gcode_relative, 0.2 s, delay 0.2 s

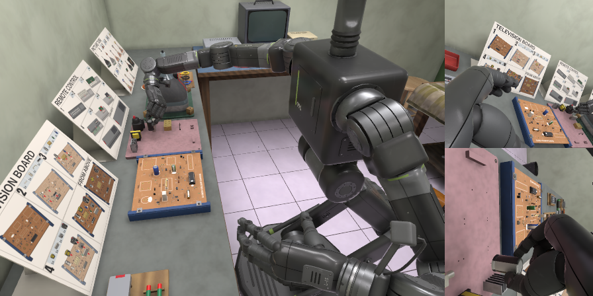R 558 -358 91, 48 39 -79, -64 77 -1, 10, tips 15 29 125, 15 64 126, 7 43 69, -10 40 61, -21 40 56. L 277 350 281, 9 -96 -27, -99 -8 -7, 96, tips 15 12 123, 21 -106 124, 4 -106 125, -13 -107 122, -28 -104 102. Base. Camera 414 658 685, -11 -79 -60, -99 15 -1

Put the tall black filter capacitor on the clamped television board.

T1 G91 G1 X0.3 Y47.2 Z3.2 A-0.4 B0.0 C-11.1 S0.0
T2 G91 G1 X-0.4 Y0.0 Z0.1
